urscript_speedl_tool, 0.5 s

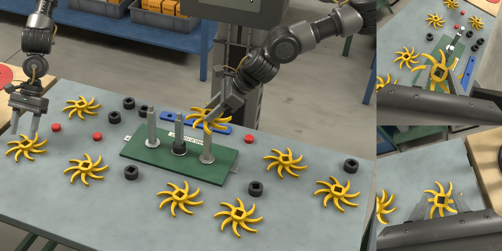R -502 1014 1142, -21 79 -57, -93 0 35, 57. L 67 882 1087, -62 79 4, 7 1 100, 41. Base. Camera 1932, 1 65 76, 100 -1 0

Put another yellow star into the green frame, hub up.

speedl(in_tool([-0.047, -0.003, 0.052, 0.00, 0.00, 0.00]), a=5) # right
rq_move(123) # right
speedl(in_tool([-0.101, 0.002, 0.128, 0.00, 0.00, 0.00]), a=5) # left
rq_move(184) # left
set_base([0.000, 0.000, 0.000])
